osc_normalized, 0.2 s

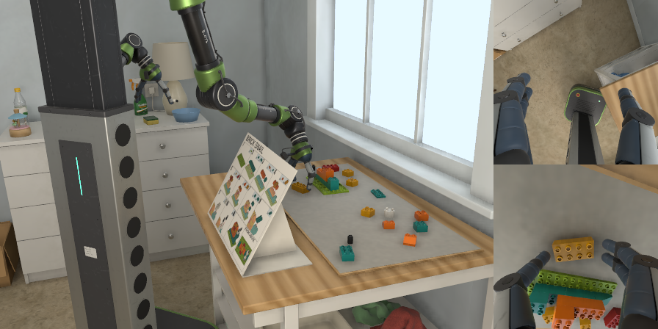R 438 -431 41, 3 5 -100, 49 87 6, 78, tips 0 -48 146, 12 47 147, -12 47 147. L 476 221 306, 19 10 -98, 19 -98 -6, 126, tips 0 75 145, 12 -74 147, -12 -74 147. Base. Camera -1102 -1009 634, 85 44 -30, 45 -89 -4

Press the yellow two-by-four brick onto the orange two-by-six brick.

[-0.001, -0.004, -0.028, 0.000, 0.000, 0.000, 0.12, 0.000, 0.063, 0.000, 0.000, -0.065, 0.000, 0.000, -0.059, 0.000, 0.000, 0.000, 0.000, 0.000, 0.000, 0.000, -1.00, 0.000, 0.000, 0.000, 0.000, 0.000, 0.000, 0.000, 0.000, 0.000, 0.000, 0.000, 0.000]
